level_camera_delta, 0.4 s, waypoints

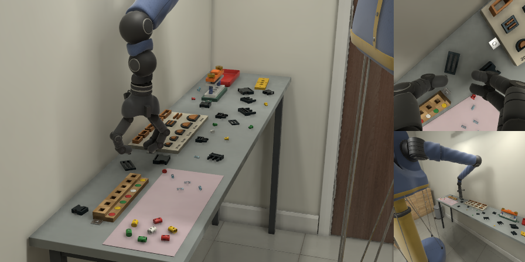R -160 673 1630, -7 100 3, 85 4 52, 44, tips 0 -34 158, 15 33 160, -15 32 160. Base. Camera 722, 0 35 94, 100 -1 0

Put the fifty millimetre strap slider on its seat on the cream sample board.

R481504506500501501500t500499501i500500500m500500500 B500500500
